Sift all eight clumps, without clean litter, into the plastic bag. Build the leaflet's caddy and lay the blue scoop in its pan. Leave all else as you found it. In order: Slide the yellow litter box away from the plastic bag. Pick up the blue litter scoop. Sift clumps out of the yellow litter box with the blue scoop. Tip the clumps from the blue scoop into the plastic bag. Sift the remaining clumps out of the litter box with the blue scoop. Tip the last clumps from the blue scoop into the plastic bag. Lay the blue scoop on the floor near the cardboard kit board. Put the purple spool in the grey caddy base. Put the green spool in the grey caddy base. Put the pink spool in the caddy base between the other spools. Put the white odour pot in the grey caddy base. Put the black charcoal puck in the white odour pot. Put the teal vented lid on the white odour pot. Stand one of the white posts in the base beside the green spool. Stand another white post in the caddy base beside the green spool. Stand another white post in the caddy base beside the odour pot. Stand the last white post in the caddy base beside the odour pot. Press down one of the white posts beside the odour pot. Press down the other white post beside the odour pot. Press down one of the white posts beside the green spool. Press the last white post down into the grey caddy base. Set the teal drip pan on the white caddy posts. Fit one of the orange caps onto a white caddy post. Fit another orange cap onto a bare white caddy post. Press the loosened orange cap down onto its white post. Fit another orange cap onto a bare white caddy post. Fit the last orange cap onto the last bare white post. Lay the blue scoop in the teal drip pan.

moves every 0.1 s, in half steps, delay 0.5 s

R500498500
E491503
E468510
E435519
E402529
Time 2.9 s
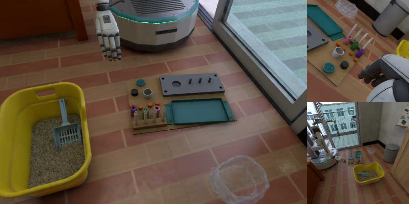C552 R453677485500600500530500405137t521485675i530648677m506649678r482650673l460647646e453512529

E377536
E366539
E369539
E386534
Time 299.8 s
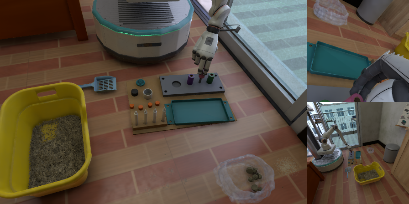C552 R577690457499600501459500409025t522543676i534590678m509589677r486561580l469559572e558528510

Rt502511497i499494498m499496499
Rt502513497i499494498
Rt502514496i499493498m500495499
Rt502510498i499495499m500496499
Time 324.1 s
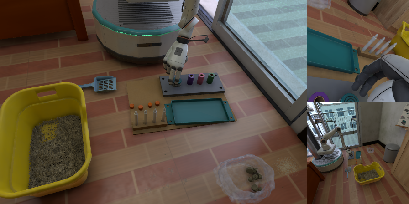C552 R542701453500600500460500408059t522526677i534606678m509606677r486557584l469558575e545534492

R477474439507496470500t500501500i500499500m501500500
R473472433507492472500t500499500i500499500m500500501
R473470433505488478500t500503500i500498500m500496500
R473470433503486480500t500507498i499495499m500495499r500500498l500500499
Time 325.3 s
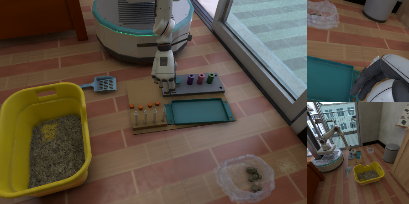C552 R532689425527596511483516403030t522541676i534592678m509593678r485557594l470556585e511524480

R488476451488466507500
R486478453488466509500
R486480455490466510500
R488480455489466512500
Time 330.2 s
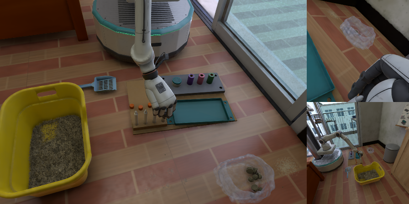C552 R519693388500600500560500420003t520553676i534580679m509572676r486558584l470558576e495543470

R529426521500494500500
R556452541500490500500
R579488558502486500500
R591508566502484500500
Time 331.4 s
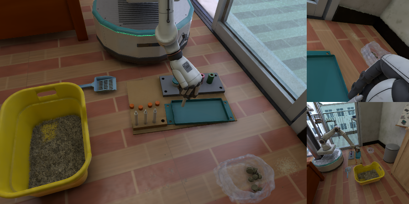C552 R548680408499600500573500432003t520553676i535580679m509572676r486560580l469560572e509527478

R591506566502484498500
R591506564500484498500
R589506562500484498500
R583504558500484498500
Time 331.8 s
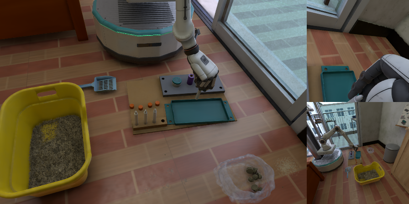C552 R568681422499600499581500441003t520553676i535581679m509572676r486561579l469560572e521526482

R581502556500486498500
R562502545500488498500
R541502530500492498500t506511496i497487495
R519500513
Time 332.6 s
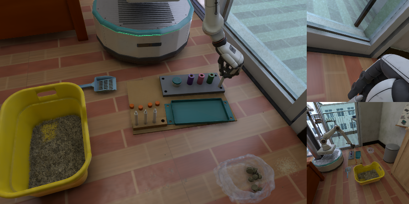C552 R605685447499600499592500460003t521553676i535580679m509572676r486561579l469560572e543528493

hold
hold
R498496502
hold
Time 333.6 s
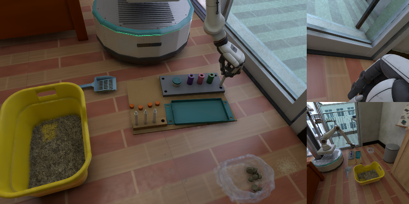C552 R605684448500600500592500460003t521552676i535580678m509572675r486561579l469560572e543528494

R496514498
R490514500500500500500
R490518502
R492522504
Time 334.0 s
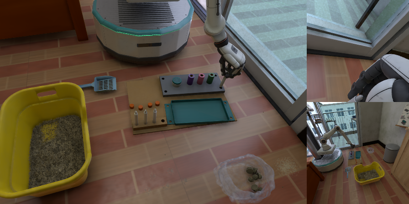C552 R606687446500600500592500460003t522552676i535580678m509572675r486561579l469560572e544531493

R494522506
R496516506
hold
R496510504
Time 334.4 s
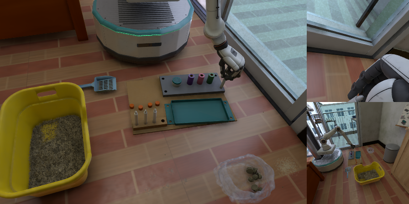C552 R606689446500600500592500460003t522552676i535580678m509572675r486561579l469560572e544532492

Rt502512497i497489496
hold
R498504502
R500500502
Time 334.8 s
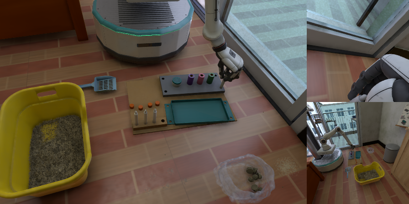C552 R605691446500600500592500460003t524552676i535579678m509572675r486561579l469560572e544534491

R500496500
R500494500
R500494500t501511496
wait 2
R500492500t500511497m500499500
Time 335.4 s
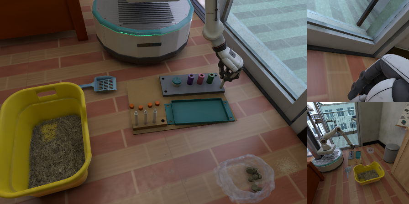C552 R605691446500600500592500460003t524552677i535579678m509572675r486561579l469560572e544534491

R500490500
hold
hold
hold
hold
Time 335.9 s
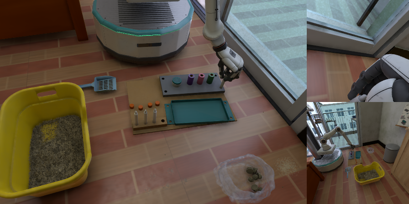C552 R605691446500600500592500460003t524552676i535579678m509572675r486561579l469560572e544534491

R500498500
R502500500t499511496
R502504500
R502508502
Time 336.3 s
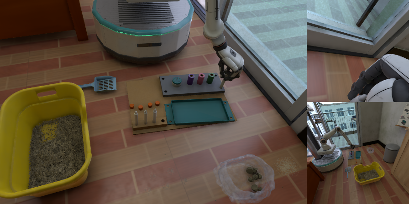C552 R605690446500600500592500460003t524551677i535579678m509572676r486561579l469560572e544533491

R500510502t499507498i497492497m500502500
R498512502t499509498m500501500
Rt499510497i497491497
Rt499512497m500500501
R496508504
hold
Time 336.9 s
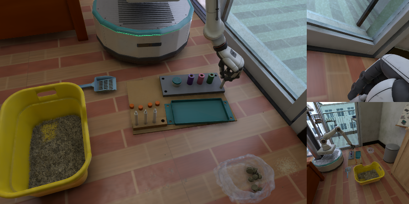C552 R606690446500600500592500460003t523551676i535579678m509571675r486561579l469560572e545534491

R494508506i498490496
R490508508
R490508508
R496508508
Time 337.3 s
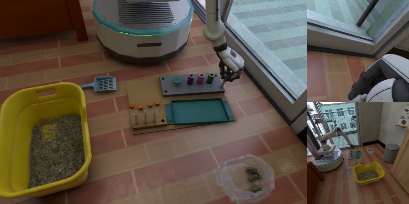C552 R606691446500600500592500460003t522552676i534579678m508572675r486561579l469560572e545534491

R502508506
R502508502
R500508498
R496508496
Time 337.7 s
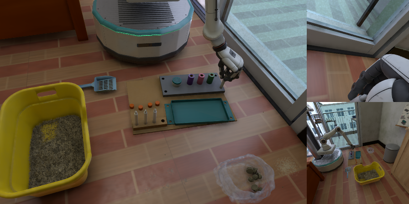C552 R605691447500600500592500460002t522551677i534578678m508571675r486561579l469560572e545534491

R492508500
R490508504
R492508506
R498508506
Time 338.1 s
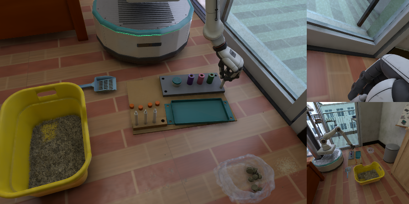C552 R606691447500600500592500460002t522551677i534578678m508571675r486561579l469560572e545534491

R500508504
hold
hold
R496508504
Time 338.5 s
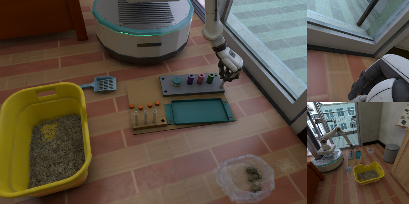C552 R605691446500600500592500460002t522551677i534578677m508571675r486561579l469560572e545534491

R494510504
R498510504
R500510506
R502512504
R502512500
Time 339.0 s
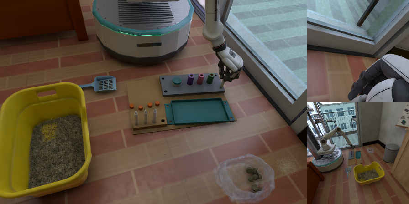C552 R605691447500600500592500460002t522551677i534578677m508571675r486561579l469560572e545534491

R498512498
R492512498
R488512501
R490512508
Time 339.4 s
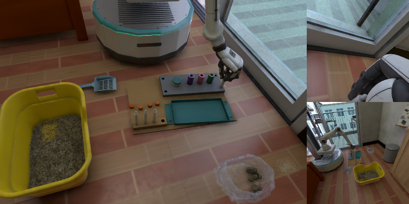C552 R606691447500600500592500460002t521551677i534578677m508571675r486561579l469560572e545534491

R494512510
R500512510
R502512506
R500514500
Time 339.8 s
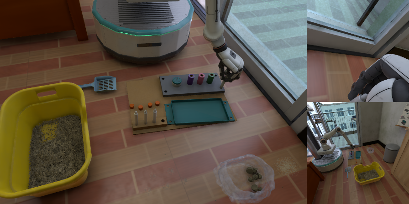C552 R606692446500600500592500460002t521552676i534578677m508571675r486561579l469560572e545535491

R496512500
R492512502
hold
hold
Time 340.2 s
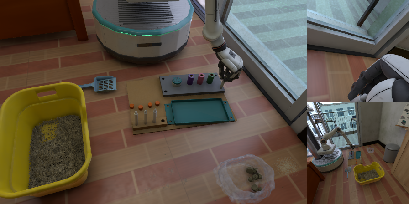C552 R606692447500600500592500460002t521552676i534578677m508571675r486561579l469560572e545535491

hold
R496506504t500506498i498495499
R496502504t500499500i500499500
Ri500501500m500501500
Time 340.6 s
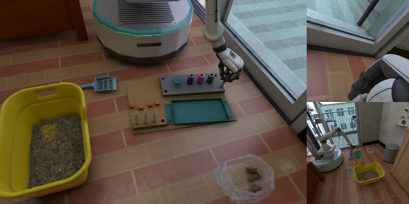C552 R606692446500600500592500460002t520552676i534578677m508571675r486561579l469560572e545536491

R496500502t500498500i500501499m500502500
R496486502t500498500i500502499m500503500
R498466502t500497500i500502499m500504500
R500434500t501493500i500509500m500515501r500498505l501497503
R496416500i499509501m500515502l500498504
R473428483t501496500i499506501m501512502r500498510l501497508
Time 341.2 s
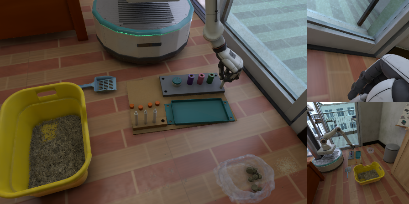C552 R606692447500600500592500460005t520550677i535580678m508572675r486561579l469560572e545535491

R444454465500502500500r500499507l500500505
R420480454502504500500l501499503
R412492448502506500500m500501501r500500503l500500502
R409498444r500500503l500500502
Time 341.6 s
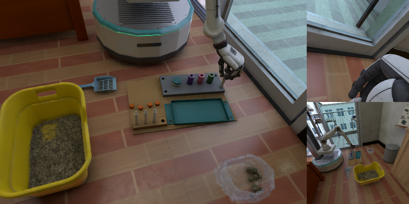C552 R605683447500600499592500460018t521545677i535586677m508582676r486559582l469558574e542526494

R411498444500504500500r500500503l500500502
R409500444500506502500l501500502
R409500446500506502500r500499502l501500502
R409498444500504502500l501500502
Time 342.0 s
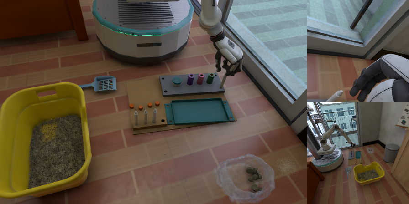C552 R592674439500600500591500458026t521543677i534590678m509590677r486558590l469556580e532520491

R411496444500504500500l501499502
R411498444500506500500
R411498444500506502500
R412498446500504502500
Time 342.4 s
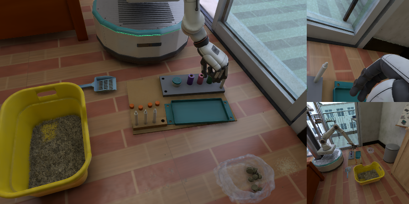C552 R573674426500600500589500455027t521543677i534590678m509590678r486558593l469556583e520521485

R411498444500504502500
R411498444500506500500
R409498442498506500500
R411498444498504502500
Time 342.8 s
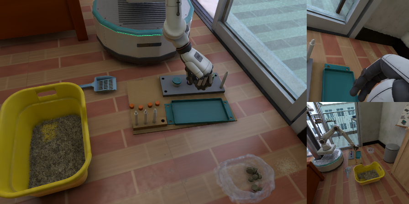C552 R555674416501600500588499452026t521543677i534590678m509590678r486557594l470555585e511523481

R410498446500504502500
R414500448500506500500
R426506454
R451518468
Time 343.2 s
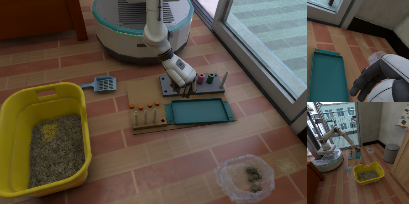C552 R533674402500600500586500449026t521543677i534590678m509590678r486557594l470555585e497528476

R479528485498502502500
R496520498
R500506500
hold
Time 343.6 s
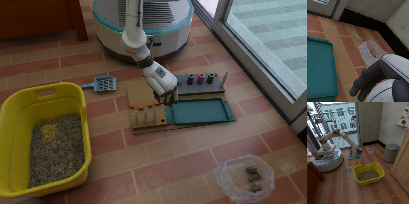C552 R514674390501600500584500446026t521543677i534590678m509590678r486557594l470555585e487536473

hold
R502498502500500500500
hold
R500506498t500499500i500501500m500501500
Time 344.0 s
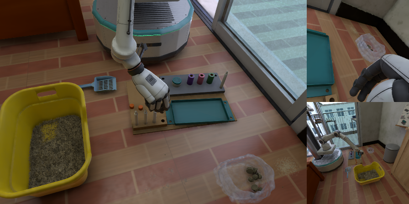C552 R509679387500600500584500445026t521543677i534590678m509590678r486557594l470555585e486540472

R496520494
R496536494
R498548496
R500550500
R500542502
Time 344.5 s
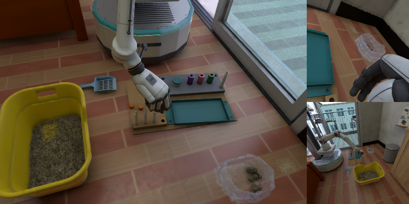C552 R509679387500600500584500445026t521543677i534590678m509590678r486557594l470555585e486540472

R500526500
hold
hold
hold
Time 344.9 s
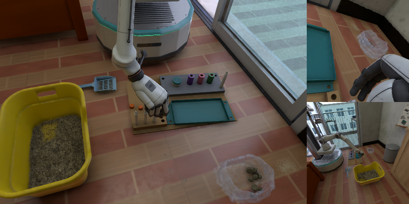C552 R509688386500600500584500445028t521542677i534591678m509591678r486557594l470555585e485546470

hold
Rt500505500i500495500m500495500
hold
Rt500505500i500495500m500495500
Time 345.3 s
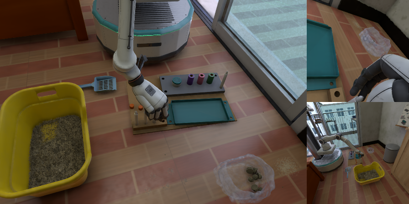C552 R509693386500600500584500445028t521542677i534591678m509591678r486557594l470555585e485552469

Rt500504500i500495500m500494500
Rt500504500i500495500m500495500
Rt500504500i500494500m500494500
Rt500504500i500494500m500494500
Rt500499500i500499500m500494500
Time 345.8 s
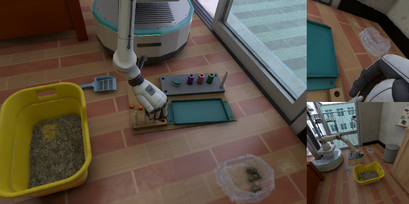C552 R509693386500600500584500445020t521546677i534586678m509587678r486557594l470555585e485551469

Rt500499500m500494500
Rt500505499i499496499m500499499r500500499l500500499
Rt501511497i499493498m500498498r500501497l500501497
Rt501512497r500500496l501500496
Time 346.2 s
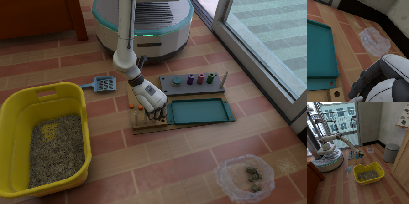C552 R509693386500600500584500445010t521550677i534581679m509581678r486557594l470555585e485551469

Ri498493498m500497498r500500496l501501496
Rr500500496l501501496
Ri498492498r500500496l501501496
Rt503509497r500500496l500501497
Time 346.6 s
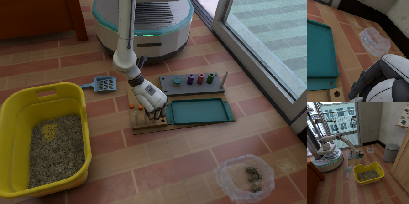C552 R509693386500600500584500445007t521550677i534580679m509575678r486557594l470555584e485551469

Rr500501496l500501497
Rr499501496l500501497
R500488500
R500468500m499499500r499501496l500501497
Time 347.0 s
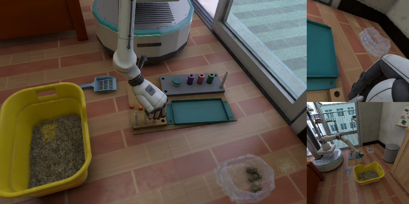C552 R509693386500600500584500445005t520552676i534580679m509575677r486557588l470557579e485551469

R504442504
R515420515500498500500t503511497i498492497r500502498l500501498
R536428534500494500500m500499500r500502499
R561456555502490500500t503511497i497490496r500502499
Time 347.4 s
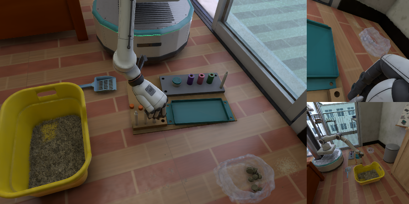C552 R509693386500600500584500445004t521551676i535579679m509574676r486558584l470558575e485552469

R579482572502486500500t503512497i497489496m500498499r499502499
R584488578502486500500t503513497
R580488576502486500500
R581488574502486500500t504513496
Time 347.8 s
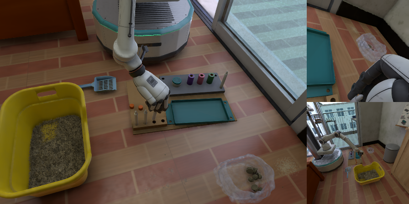C552 R511679388500600499584499446004t521552676i535580679m508574677r486559580l469559573e486541471

R582488576502486500500
R582488578500486498500
R580488576500488498500
R582488576502488498500
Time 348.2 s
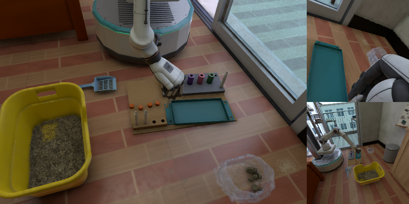C552 R528675403500600499589500454003t520553676i534580679m508574676r485561580l469559572e494529476

R581488574502486498500
R581488574502486498500
R581488574500486498500t504510497m500500501
R580488576500486498500t504512496i497488495
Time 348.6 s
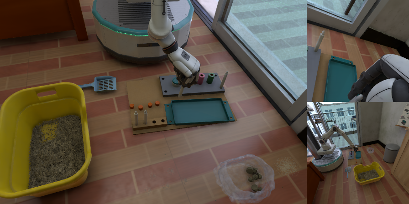C552 R546673419499600499593500463003t520553676i534580679m508573676r485561580l469559572e504521481

R579488574502488500500t504510497i497488496
R579488572502488500500t504509497i498489496m501501500
R581488574500486498500t504511497
R581488574500486498500t504512496i497488495m500500499
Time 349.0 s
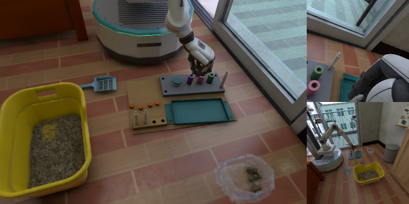C552 R564670436499600500596500473003t520553676i534580679m508573676r485561580l469559572e514516487

R581496574500488498500t504513496m500499499
R579508572500488498500
R563534559502490498500i497487496
R542564538502492496500
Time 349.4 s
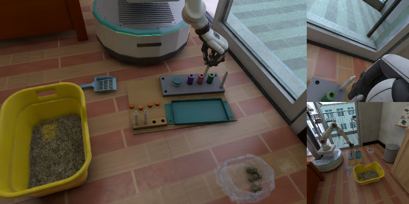C552 R581668452499600500598501482003t521553676i535580679m509574677r485561580l469559572e525512494

R521574521
R506560506
R500534500
R498514498498500498500
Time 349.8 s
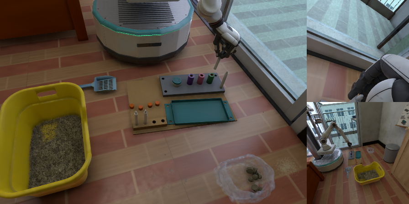C552 R599669467499600499600501492003t521553676i534580679m509574677r485561580l469559572e536512502

hold
Rt504508498i497489496m500501501
hold
R500500500502500498500
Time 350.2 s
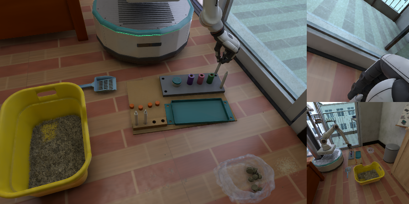C552 R603683472499600500600501494003t521553676i535580679m509574677r485561580l469559572e544522498

R498502498504500496500
R496504496504500494500
R496506496506500490500
R496508498506500490500
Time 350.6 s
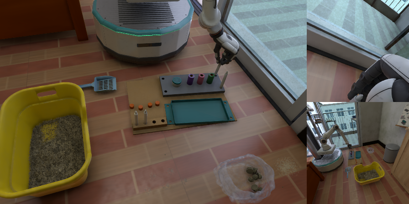C552 R603684472500600500600500494004t521553676i535580679m509574677r485561580l469559572e545524498

R498506496506500492500t504510497
R498502496
hold
hold
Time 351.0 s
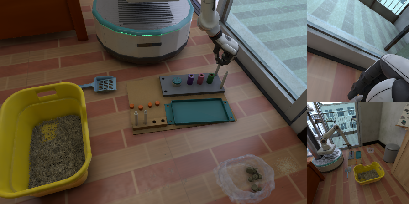C552 R603685471503600502600497494004t521552676i534580679m509575677r485561580l469559572e544525496

R500498500
hold
hold
R500500498
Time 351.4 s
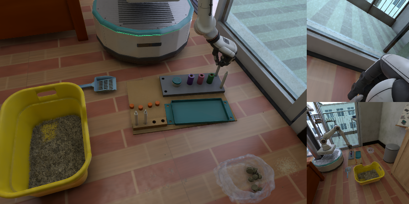C552 R603687471508600506600493494004t521552676i535580679m509575677r485561580l469559572e542529493

R500502498
R500504498
R500506498
R500508500
R500508502t505512497i497488496
R498510504t505513496i497487495m500499499
R498510506
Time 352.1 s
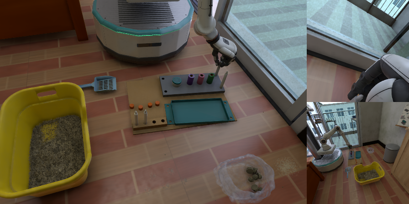C552 R603688470507600506600493494004t521552676i535580679m509575677r485561580l469559572e543530492

R500512508
R498512510t505512497m500499500
R494512510
R492512506
